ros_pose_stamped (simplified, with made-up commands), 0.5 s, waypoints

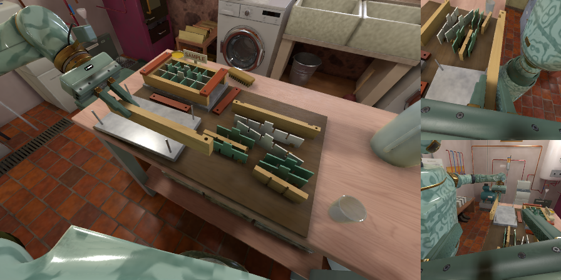R 327 -225 341, 4 99 -13, 97 -1 25, 110. L 401 267 181, -19 -74 -64, -97 25 -1, 17. Base. Camera 155 17 460, 58 13 -81, 22 -97 0
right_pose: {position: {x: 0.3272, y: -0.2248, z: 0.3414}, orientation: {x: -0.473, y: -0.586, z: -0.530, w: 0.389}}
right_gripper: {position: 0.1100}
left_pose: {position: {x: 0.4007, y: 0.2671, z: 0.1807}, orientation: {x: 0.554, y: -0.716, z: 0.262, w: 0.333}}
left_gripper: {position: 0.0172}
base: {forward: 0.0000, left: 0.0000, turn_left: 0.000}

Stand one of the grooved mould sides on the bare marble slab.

right_pose: {position: {x: 0.3273, y: -0.2248, z: 0.3413}, orientation: {x: -0.473, y: -0.587, z: -0.530, w: 0.389}}
left_pose: {position: {x: 0.4304, y: 0.3805, z: 0.1621}, orientation: {x: 0.569, y: -0.704, z: 0.270, w: 0.328}}
left_gripper: {position: 0.0000}
base: {forward: 0.0000, left: 0.0001, turn_left: 0.000}
